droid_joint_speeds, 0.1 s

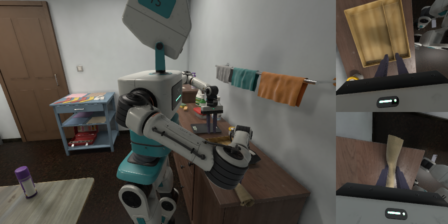R joints 72 18 -93 93 -108 82 -36, 423 -32 20, 1 1 -100, -92 -39 -1, 26. L joints 73 87 -85 137 -97 72 -17, 305 293 112, 7 -16 -98, -92 -39 0, 26. Torso joints 397. Base. Camera 291 -664 588, -26 90 -35, 96 27 -2

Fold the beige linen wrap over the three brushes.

[-0.01, 0.09, -0.01, 0.15, -0.04, -0.01, 0.08, 0.64, 0.00, 0.00, 0.00, 0.01, 0.00, 0.00, 0.01, 0.80, 0.000, 0.000, 0.000, 0.00]
